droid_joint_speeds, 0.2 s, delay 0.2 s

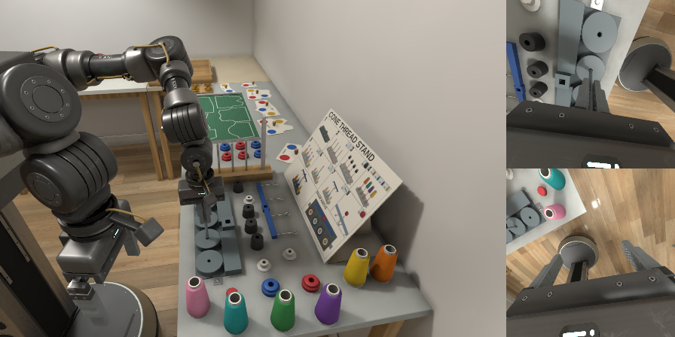R joints 125 39 -114 115 -78 24 163, 475 -280 267, 0 0 -100, 0 -100 0, 110. L joints 99 0 -112 81 -70 13 -86, 542 29 102, 0 1 -100, -98 -22 0, 7. Torso joints 703. Base. Camera 694 -550 675, -3 82 -57, 100 4 1

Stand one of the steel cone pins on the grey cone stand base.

[-0.03, -0.01, -0.01, -0.03, 0.01, -0.02, -0.02, 0.00, -0.06, -0.03, -0.14, -0.05, 0.15, -0.01, 0.00, 1.00, 0.007, 0.000, 0.000, 0.00]
